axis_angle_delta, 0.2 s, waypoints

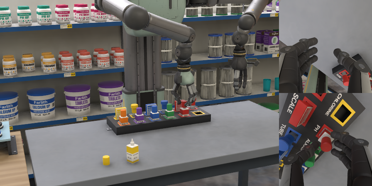R 302 50 101, 0 1 -100, 75 66 1, 34, tips 0 -24 145, 23 20 146, 0 27 147, -23 19 146. L 278 354 140, 1 0 -100, 71 -71 1, 36, tips 0 28 145, 23 -26 147, 0 -26 147, -23 -25 147. Base. Camera 1908 -711 608, -92 31 -25, 33 94 -3

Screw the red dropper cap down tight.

right position: 0.1 0.0 0.0; rotation: 0.00 -0.01 1.00 9.7; gripper: 3.7; thumb: 0.0 -0.2 0.0; index: 0.0 0.5 0.1; middle: 0.0 -0.1 0.0; ring: 0.0 0.5 0.1
left position: 0.0 0.0 0.0; gripper: 3.6; thumb: 0.0 0.0 0.0; index: 0.0 0.0 0.0; middle: 0.0 0.0 0.0; ring: 0.0 0.0 0.0
base: 0.0 0.0 0.0
